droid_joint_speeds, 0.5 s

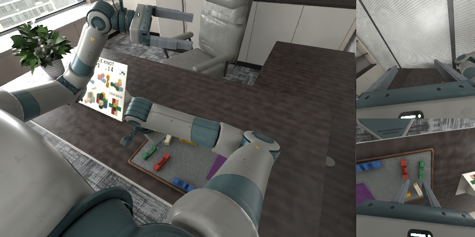R joints 59 8 -85 120 -135 101 -59, 441 97 121, 27 16 -95, 27 93 23, 45. L joints 53 30 -27 123 -111 62 -5, 625 28 506, 48 -85 -21, -87 -44 -21, 128. Torso joints 779. Base. Camera 98 -269 746, 57 40 -72, 51 -86 -8

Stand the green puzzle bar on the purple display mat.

[0.07, -0.35, -0.25, -0.45, 0.21, -0.03, -0.10, 0.65, 0.00, -0.01, 0.00, 0.00, -0.01, 0.00, 0.00, 0.00, 0.000, 0.000, 0.000, 0.000]
